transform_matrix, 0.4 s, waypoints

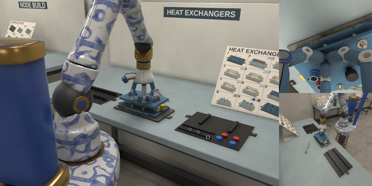R 457 -109 68, 1 1 -100, 96 28 1, 7, tips 0 -12 132, 10 6 133, -10 6 132. Base. Camera -546 -354 496, 91 24 -35, 25 -97 -1
matrix: -0.280 0.960 0.009 0.457 0.960 0.280 0.006 -0.109 0.003 0.010 -1.000 0.068; gripper: 0.007; thumb: 0.000 -0.012 0.132; index: 0.010 0.006 0.133; middle: -0.010 0.006 0.132
base: 0.000 0.000 0.000

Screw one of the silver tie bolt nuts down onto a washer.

matrix: 0.600 0.800 0.007 0.457 0.800 -0.600 0.010 -0.109 0.013 -0.001 -1.000 0.067; gripper: 0.000; thumb: 0.000 -0.007 0.129; index: 0.002 0.001 0.127; middle: -0.003 0.002 0.127
